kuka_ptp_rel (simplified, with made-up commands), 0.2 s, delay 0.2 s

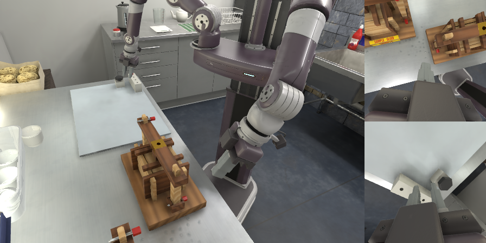R joints 80 58 9 97 -12 2 -92, 137 -641 108, 3 -24 -97, 39 -89 24, 28. L joints 9 39 28 67 35 40 -88, 590 192 251, 25 -33 -91, -79 -61 0, 0. Torso joints 841. Base. Camera 964 335 673, -67 -46 -58, -59 81 4

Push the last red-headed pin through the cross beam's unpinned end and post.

R: PTP_REL {A1 1.15, A2 1.77, A3 -1.24, A4 -3.16, A5 -5.34, A6 4.51, A7 2.64}
L: PTP_REL {A1 -0.02, A2 0.06, A3 -0.04, A4 -0.05, A5 -0.04, A6 0.02, A7 0.06}
